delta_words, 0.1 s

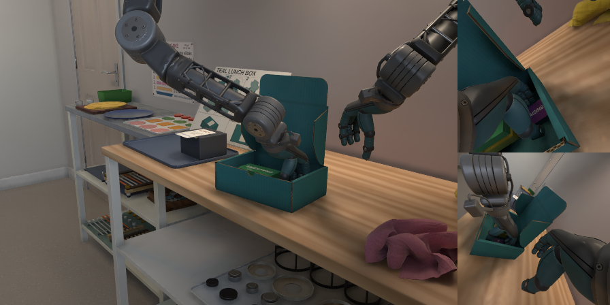R 282 237 910, 3 98 19, -31 -17 94, 60, tips 15 9 125, 21 84 125, 4 84 125, -12 84 122. L 157 368 979, 0 100 -1, -67 -1 -75, 52, tips 15 -13 124, 21 -80 125, 4 -81 126, -13 -81 122. Base. Camera 1250, 0 27 96, 100 0 0

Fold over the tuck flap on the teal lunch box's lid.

R open 1t500500500i500500500m500500500r500500500 L up 20 open 1t500501500i500500500m500500500r500500500 B500500500
